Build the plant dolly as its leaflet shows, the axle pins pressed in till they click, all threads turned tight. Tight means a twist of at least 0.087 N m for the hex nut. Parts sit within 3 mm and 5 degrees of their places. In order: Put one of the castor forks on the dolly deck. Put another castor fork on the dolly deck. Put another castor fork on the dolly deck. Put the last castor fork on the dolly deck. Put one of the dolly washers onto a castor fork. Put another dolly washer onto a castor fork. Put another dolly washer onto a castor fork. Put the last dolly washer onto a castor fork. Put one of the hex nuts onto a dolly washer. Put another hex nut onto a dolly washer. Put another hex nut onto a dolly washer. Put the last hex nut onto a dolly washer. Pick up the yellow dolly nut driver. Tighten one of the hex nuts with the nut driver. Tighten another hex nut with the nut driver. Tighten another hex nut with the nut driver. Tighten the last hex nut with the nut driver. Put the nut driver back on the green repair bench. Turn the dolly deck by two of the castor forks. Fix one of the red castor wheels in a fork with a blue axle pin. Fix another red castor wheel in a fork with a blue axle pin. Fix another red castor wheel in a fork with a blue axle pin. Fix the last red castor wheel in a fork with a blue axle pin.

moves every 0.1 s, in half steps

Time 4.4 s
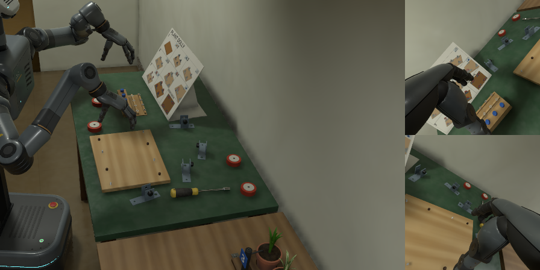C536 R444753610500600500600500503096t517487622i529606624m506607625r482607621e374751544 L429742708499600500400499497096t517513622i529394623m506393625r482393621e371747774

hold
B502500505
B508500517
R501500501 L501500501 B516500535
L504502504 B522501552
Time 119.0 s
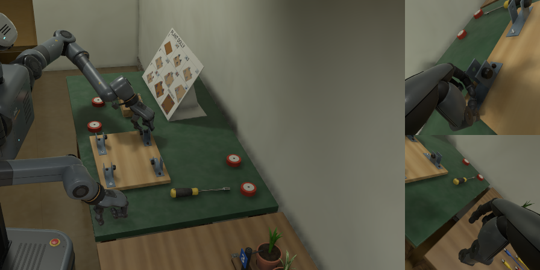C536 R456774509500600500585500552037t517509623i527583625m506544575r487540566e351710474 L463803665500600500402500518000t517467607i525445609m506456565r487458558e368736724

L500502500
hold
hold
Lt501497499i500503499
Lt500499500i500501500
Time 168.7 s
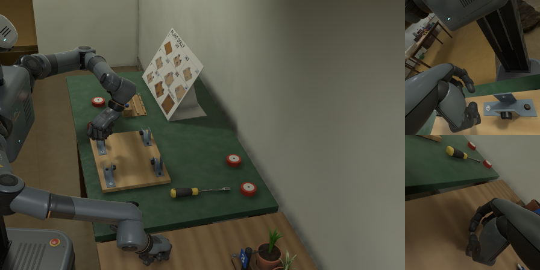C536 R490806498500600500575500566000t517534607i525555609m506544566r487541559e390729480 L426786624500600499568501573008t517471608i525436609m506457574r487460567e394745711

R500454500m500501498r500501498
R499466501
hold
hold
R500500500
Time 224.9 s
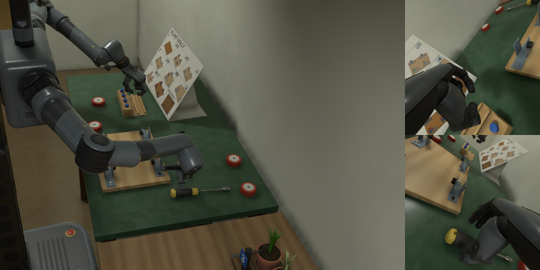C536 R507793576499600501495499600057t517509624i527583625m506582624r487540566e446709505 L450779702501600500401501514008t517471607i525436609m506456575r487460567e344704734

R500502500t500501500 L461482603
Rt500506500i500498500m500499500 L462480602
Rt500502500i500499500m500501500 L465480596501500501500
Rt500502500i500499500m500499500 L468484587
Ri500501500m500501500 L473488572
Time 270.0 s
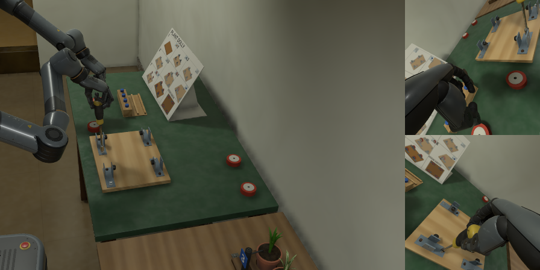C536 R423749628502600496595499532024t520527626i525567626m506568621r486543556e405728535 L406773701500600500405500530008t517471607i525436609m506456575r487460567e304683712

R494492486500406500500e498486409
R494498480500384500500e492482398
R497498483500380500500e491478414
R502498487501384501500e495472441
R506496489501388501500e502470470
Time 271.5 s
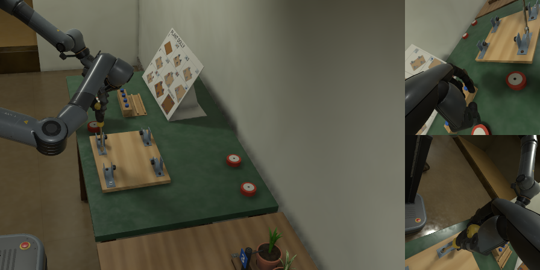C536 R426749621501600504420498561024t521527626i525567626m506567621r486543556e409716530 L406773700500600500405500530008t517471607i525436609m506456575r487460567e304683712

R503500503
R503502503
R501508501
R500514500501508499500
R494512500501550499500
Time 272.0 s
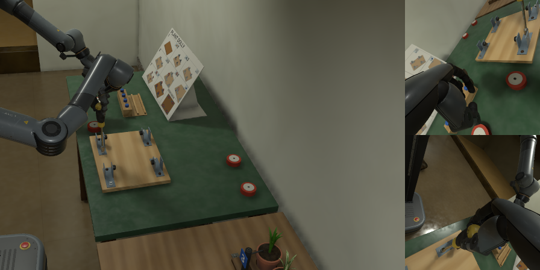C536 R426750622502600504425499566024t521527626i525567626m506567621r486543556e409717530 L406773701500600500405500530008t517471607i525436609m506456575r487460567e304683712

R487512501500594500500
R487510501499610501500
R489512506501608501500
R491512511501606501500
R490512513500604500500t503542482
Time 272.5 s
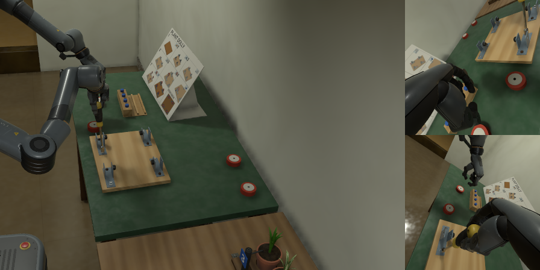C536 R423750623504600500513499599024t521527626i525567626m506567621r486543556e405720513 L406773700500600500405500530008t517471607i525436609m506456575r487460567e304683712

R494512514500608500500
R497512514501614501500
R501510516501618501500
R504506516500620500500
R504502513499600499500
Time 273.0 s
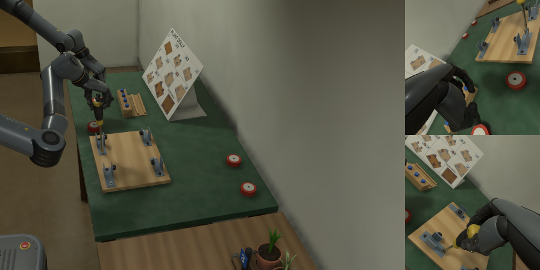C536 R423750627502600497592499539024t520527626i525567626m506567621r486543556e406726528 L406773701500600500405500530008t517471607i525436609m506456575r487460567e304683712

R503494506500552497500
R500490497499494499500
R497492489500434500500
R494496483500394500500
R496498482500380500500
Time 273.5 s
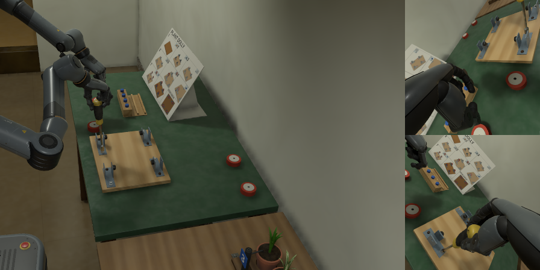C536 R423749626504600497569499573024t520527626i525567626m506568621r486543556e405726524 L406773700500600500405500530008t517471607i525436609m506456575r487460567e304683712

R500498483500382500500
R504498487501386501500
R506498489501390501500
R509496489501392501500
R513496490501390501500
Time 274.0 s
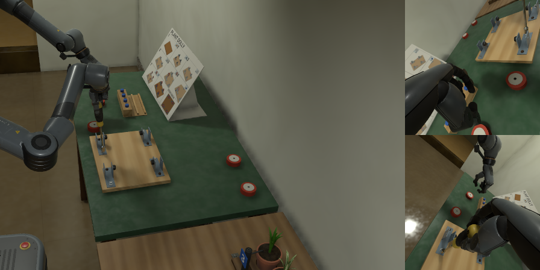C536 R424749622504600501472500596024t520527626i525567626m506568621r486543556e405719515 L406773701500600500405500530008t517471607i525436609m506456575r487460567e304683712

R514498494501386501500
R511502497500390503500
R506508500500428503500
R499514501501480501500
R493510499500546500500
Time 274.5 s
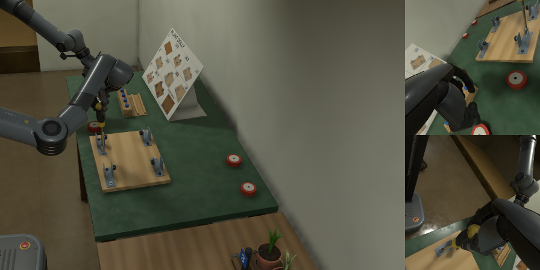C536 R426750622501600505422498562024t520527626i525567626m506568621r486543556e409717529 L406773701500600500405500530008t517471607i525436609m506456575r487460567e304683712

R489510497497594500500
R487510501499610501500
R487512507501608501500
R489512511501606501500
R490512513500604500500e486536491
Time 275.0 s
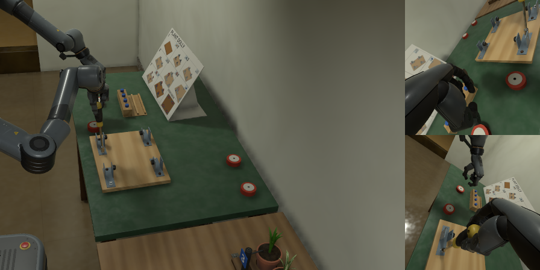C536 R423750623504600500512499599024t520527626i525567626m506568621r486543556e405719513 L406773701500600500405500530008t517471607i525436609m506456575r487460567e304683712

R494512514500608500500e491548525
R498512516501616501500
R501510516501620501500
R506506517500622500500
R506502514499600499500
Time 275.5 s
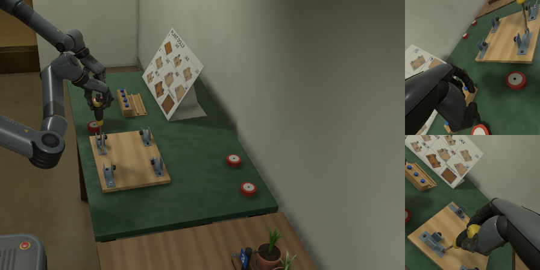C536 R423750627502600497592499539024t520527626i525567626m506568621r486543556e405728529 L406773701500600500405500530008t517471607i525436609m506456575r487460567e304683712

R501494507499552499500
R499490499499494499500
R497492489500434500500
R496496482500394500500
R497498480501382501500
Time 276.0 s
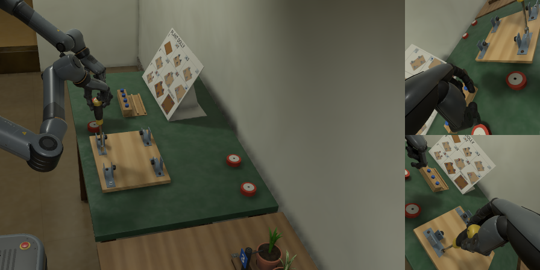C536 R423749625504600497568500573024t520527626i525567626m506568622r486543556e405728524 L406773700500600500405500530008t517471607i525436609m506456575r487460567e304683712

R500498483501382501500
R502498487501384501500
R506498489503386500500e504478487
R510496490503388500500e511484520
R511496492501388501500t506542482
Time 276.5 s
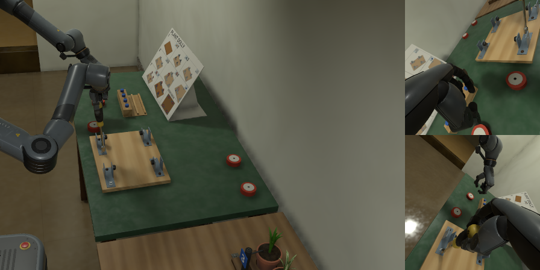C536 R424749622504600501480499598024t520527626i525567626m506568622r486543556e405722516 L406773701500600500405500530008t517471607i525436609m506456575r487460567e304683712

R511498494500386503500
R511500497500392503500
R506498500501432501500
hold
hold
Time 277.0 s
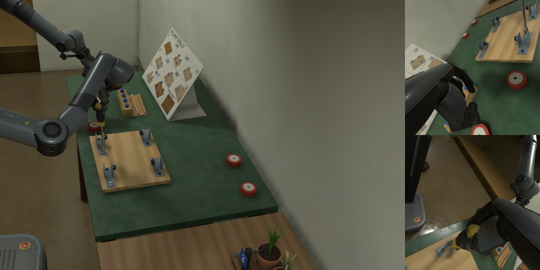C536 R426749622501600504420498560024t521527626i525567626m506567621r486543556e409718530 L406773701500600500405500530008t517471607i525436609m506456575r487460567e304683712

hold
R500500500
hold
R499506501
R499512499
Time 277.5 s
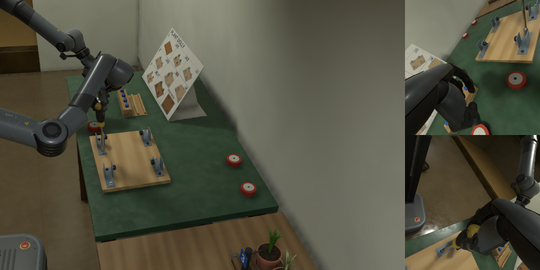C536 R426750622501600504421498561024t521527626i525567626m506567621r486543556e409718531 L406773701500600500405500530008t517471607i525436609m506456575r487460567e304683712

R494514497500530500500
R490510499497580500500
R487510501499608501500
R489512506501612501500
R490512510500610500500
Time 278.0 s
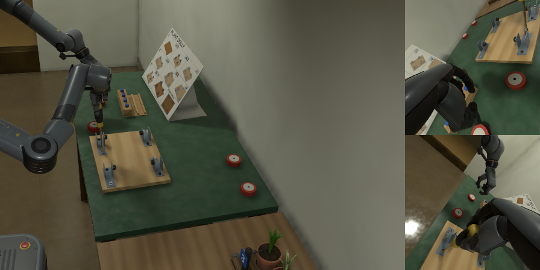C536 R424750622504600502487499599024t521527626i525567626m506567621r486543556e405722516 L406773700500600500405500530008t517471607i525436609m506456575r487460567e304683712

R490510513500610500500
R493512516500612500500t504542482
R496512516500616500500
R501510516500620500500
R506508514501622499500
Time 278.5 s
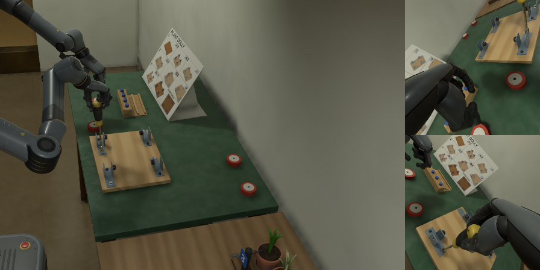C536 R422750626503600498573499569024t520527626i525567626m506567621r486543556e404727522 L405773700500600500405500530008t517471607i525436609m506456575r487460567e304683712

R507502513501606499500
R504496507499562499500
R500490500499506499500
R497490491500444500500
R494496483500400500500
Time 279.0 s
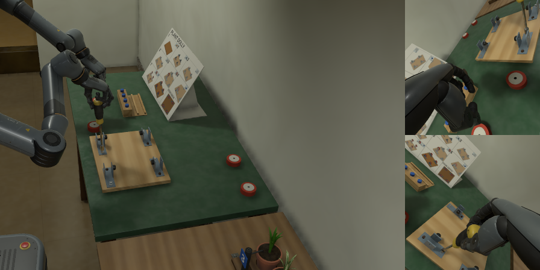C536 R423749627503600497585499552024t520527626i525567626m506567621r486543556e405729531 L406773701500600500405500530008t517471607i525436609m506456575r487460567e304683712

R494498480500382500500
R497498483500380500500
R502498487501384501500
R507498490501390501500
R510496490501392501500
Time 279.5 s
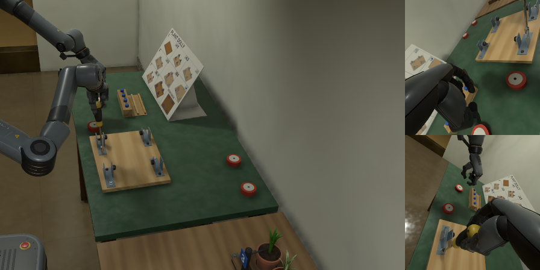C536 R423749623504600500496500600024t520527626i525567626m506567621r486543556e404723514 L406773701500600500405500530008t517471607i525436609m506456575r487460567e304683712

R511496489501390501500
R511498492501386501500
R511500497501384501500
R507506501501420501500
R501514501
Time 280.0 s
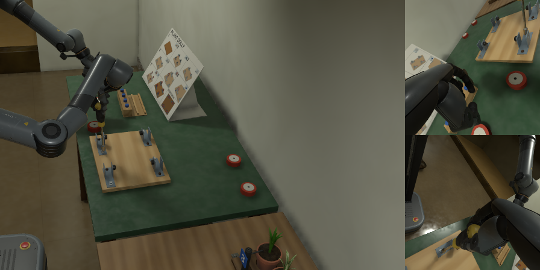C536 R426750622502600505421498562024t520527626i525567626m506567621r486543556e409718529 L406773701500600500405500530008t517471607i525436609m506456575r487460567e304683712

R494514497499532501500
R489514497499586501500
R487516501499612501500
R489516508499614501500
R490516513501610501500
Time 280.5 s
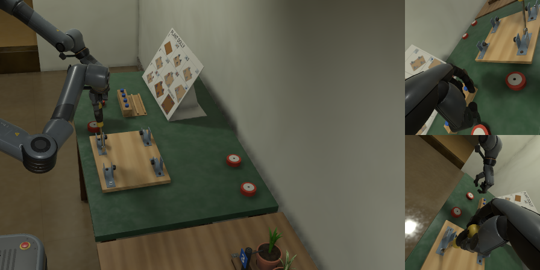C536 R424750622504600501491499600024t520527626i525567626m506567621r486543556e405721515 L406773700500600500405500530008t517471607i525436609m506456575r487460567e304683712

R491516514501610501500e486528486
R494516514501612501500e491538520
R498516516500616500500
R501514516500620500500
R507512516501622501500
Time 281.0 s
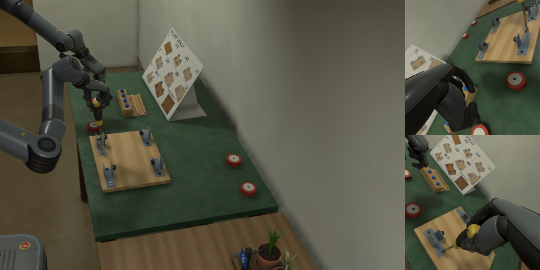C536 R423750626504600498575498566024t520527626i525567626m506567621r486543556e404728523 L405773700500600500405500530008t517471607i525436609m506456575r487460567e304683712

R507506513500600500500
R503498506499554499500
R500494497500494500500
R496494490500434500500e503486435
R494496483500396500500e499480402
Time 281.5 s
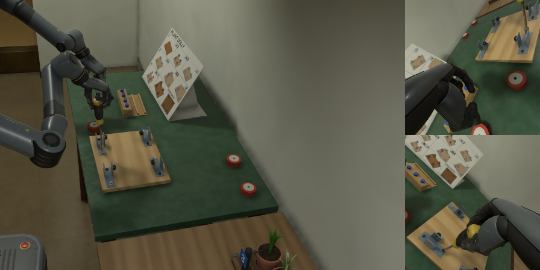C536 R423749627503600497588499547024t520527626i525567626m506568621r486543556e405729530 L406773701500600500405500530008t517471607i525436609m506456575r487460567e304683712

R496498482500382500500
R499498484500380500500
R503498489501386501500
R507498490501390501500
R509496489501390501500
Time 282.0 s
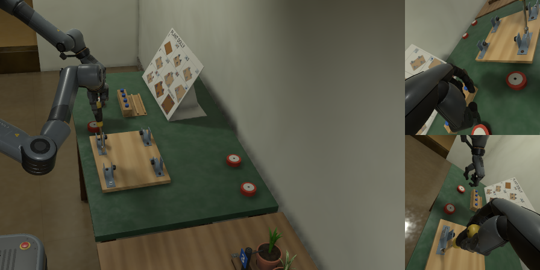C536 R424750622504600500492500600024t520527626i525567626m506568621r486543556e404722514 L406773701500600500405500530008t517471607i525436609m506456575r487460567e304683712

R510496490501390501500
R511498494501386501500
R511500497500390503500
R506506500500428503500
R500512503500480503500
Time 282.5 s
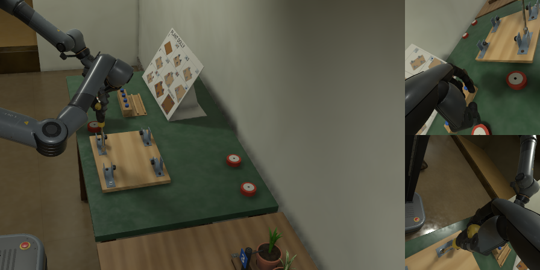C536 R426750622501600504421499561024t520527626i525567626m506567621r486543556e409717529 L406773701500600500405500530008t517471607i525436609m506456575r487460567e304683712

R493514499500544500500
R489514500500594500500
R489514503499612501500
R489516508500614503500
R490516513501612501500e480526463
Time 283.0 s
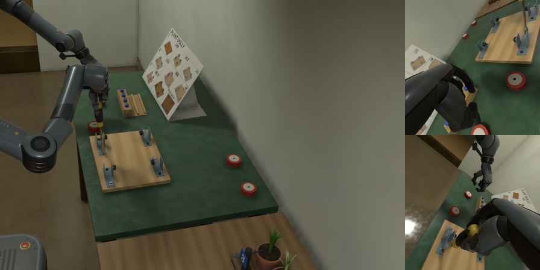C536 R424750622504600501495499600024t520527626i525567626m506567621r486543556e405720515 L406773700500600500405500530008t517471607i525436609m506456575r487460567e304683712

R491516514501610501500
R494516514501612501500
R498516516500618500500
R503514517500622500500
R508510517500622500500
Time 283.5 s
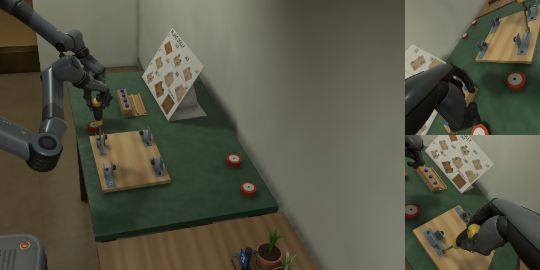C536 R423750626503600497585499553024t520527626i525567626m506567621r486543556e405727524 L405773700500600500405500530008t517471607i525436609m506456575r487460567e304683712

R507504513500592500500
R503498506500542497500
R500494494500480497500
R496494487500424500500
R494496483500392500500
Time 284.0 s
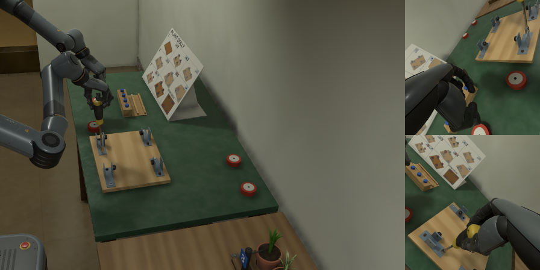C536 R423749626503600497581499559024t520527626i525567626m506568621r486543556e405728529 L406773701500600500405500530008t517471607i525436609m506456575r487460567e304683712

R497498483500380500500e494476405
R500498486501382501500
R504498487501386501500
R506496489501390501500
R509496489501392501500
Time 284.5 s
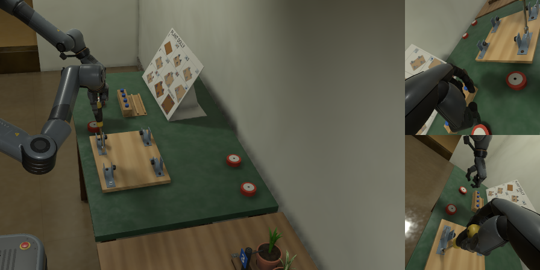C536 R424749622504600501488500599024t520527626i525567626m506568621r486543556e405721514 L406773701500600500405500530008t517471607i525436609m506456575r487460567e304683712

R511496492501390501500
R513498496501384501500
R510498499500394503500
R504498501500438503500
hold
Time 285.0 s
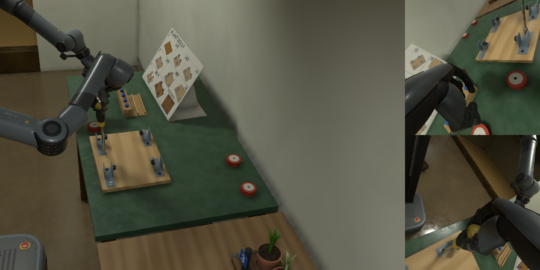C536 R426750622501600504421499561024t520527626i525567626m506568621r486543556e409717530 L406773701500600500405500530008t517471607i525436609m506456575r487460567e304683712

hold
R497498497500500500500
hold
R497500500
R496502499
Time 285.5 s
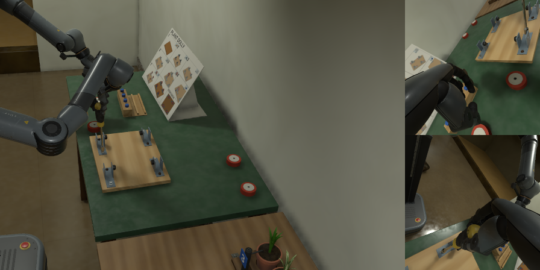C536 R426749621501600504421499561024t520527626i525567626m506568621r486543556e409717530 L406773701500600500405500530008t517471607i525436609m506456575r487460567e304683712

R497510497
R496514499500514500500
R493510501500558500500
R490504504500598500500
R487502504500612500500
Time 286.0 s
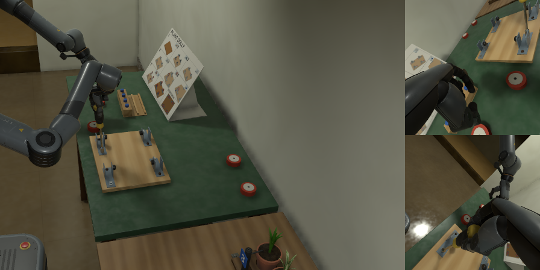C536 R424751622503600502459499591024t519527626i525567626m506568621r486543556e407720520 L406773701500600500405500530008t517471607i525436609m506456575r487460567e304683712

R487502507501612499500
R490502513501610499500e485520470
R493502516500610500500
R496502516500614500500
R498502516501616499500
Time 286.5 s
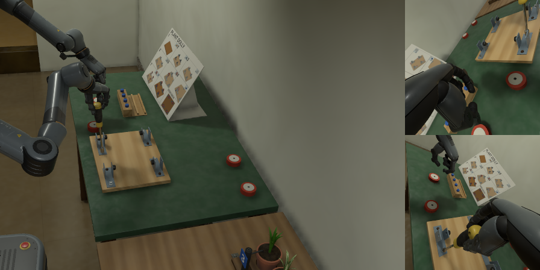C536 R422751625503600499557499582024t514527625i525566626m506569622r486543556e404725516 L406773701500600500405500530008t517471607i525436609m506456575r487460567e304683712

R501500513501596499500
R500498494500462500500t513542482
hold
hold
hold
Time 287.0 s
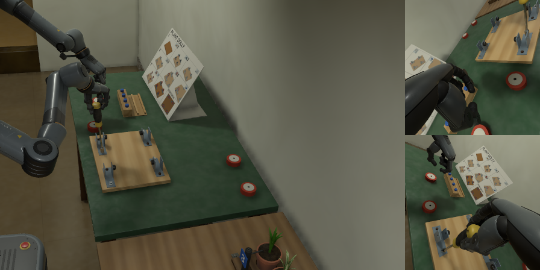C536 R422751624503600500552499586024t522526626i525566626m506567621r486543556e404725516 L406773700500600500405500530008t517471607i525436609m506456575r487460567e304683712

hold
R500500506499510499500t504543482
R503500503499520499500
R503500500499524499500
R503502500500522500500
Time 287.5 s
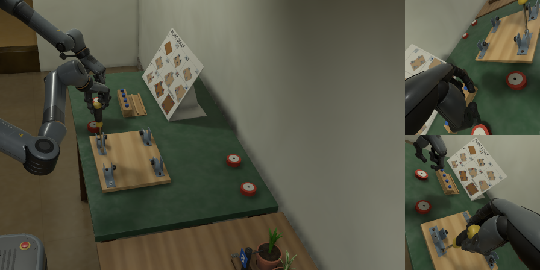C536 R423751625504600498562499578024t518527626i525566626m506568622r486543556e404726518 L406773701500600500405500530008t517471607i525436609m506456575r487460567e304683712

hold
hold
R499502499499502499500t509543482
hold
R500502500
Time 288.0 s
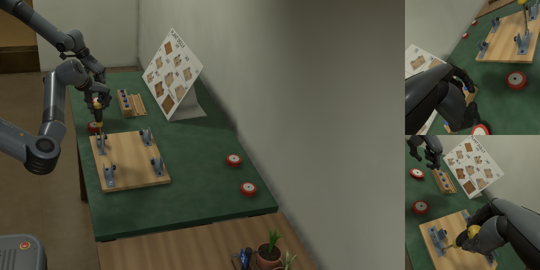C536 R423751625504600498565499576024t518527626i525566626m506568622r486543556e404726519 L406773701500600500405500530008t517471607i525436609m506456575r487460567e304683712

R500502500500498500500
R500500497500480500500
R500500494500462500500
R500498494500472500500
R500496497500490500500
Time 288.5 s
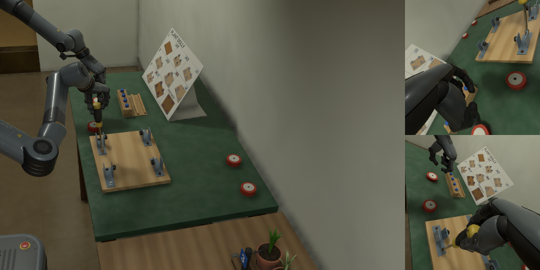C536 R423751625504600499549499587024t522527626i525567626m506567621r486543556e404725516 L406773700500600500405500530008t517471607i525436609m506456575r487460567e304683712

R500490500
R499484501
R499486501
hold
R501498499
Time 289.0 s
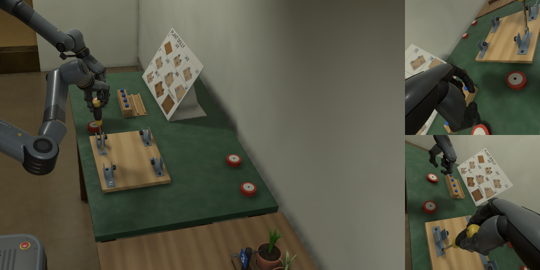C536 R422749625504600499549499587024t522527626i525567626m506567621r486543556e404724516 L406773701500600500405500530008t517471607i525436609m506456575r487460567e304683712

hold
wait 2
Rt503543481
R499498499
hold
hold
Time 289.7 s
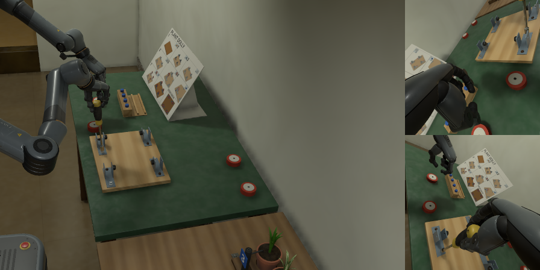C536 R423749625504600499549499587024t521527626i525567626m506567621r486543556e404724516 L406773701500600500405500530008t517471607i525436609m506456575r487460567e304683712

hold
R501478496500490500500
R504456490500480503500
R510434476500468503500
R517424458500456503500
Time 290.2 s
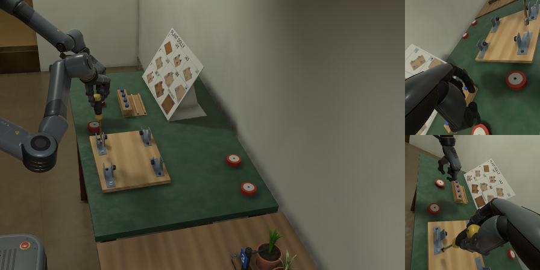C536 R424741622503600499536500593024t521527626i525567626m506567621r486543556e405719514 L406773701500600500405500530008t517471607i525436609m506456575r487460567e304683712

R529440429500450503500
R539466406499448504500t503543482m500482491
R545486394499448504500
R546494393499450504500
R546502393497452503500
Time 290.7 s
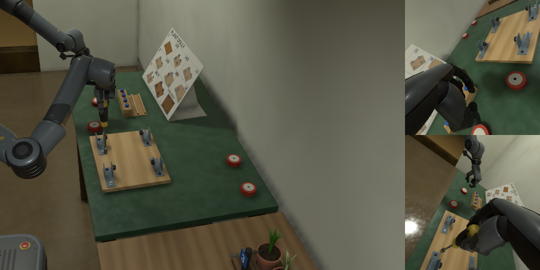C536 R435732595501600500486500599024t521527626i525567626m506567622r486543556e401714500 L406773700500600500405500530008t517471607i525436609m506456575r487460567e304683712

R545512397497450503500
R537534413497450503500
R529556432497452503500
R517556458496464501500
R509544480496478501500
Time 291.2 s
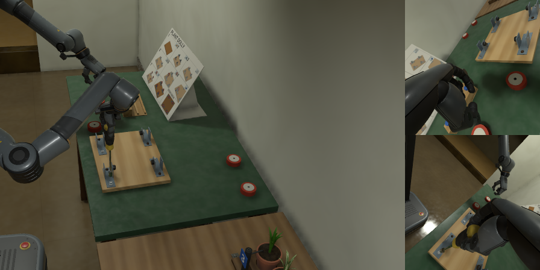C536 R442741578500600499450501587024t521527626i525567626m506567622r486543556e399716498 L406773700500600500405500530008t517471607i525436609m506456575r487460567e304683712

R501524493
R499508499499496501500
hold
R500498500
hold
R500504500
